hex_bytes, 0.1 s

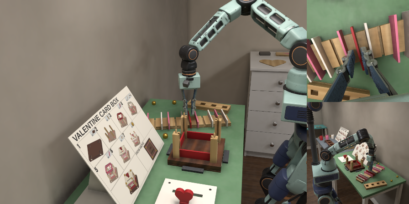R 140 570 1180, 0 100 -1, -100 0 1, 18. Base. Camera 1464, -2 40 92, 100 6 0

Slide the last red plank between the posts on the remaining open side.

7FD7FF8677FA7F3801DE9800800800
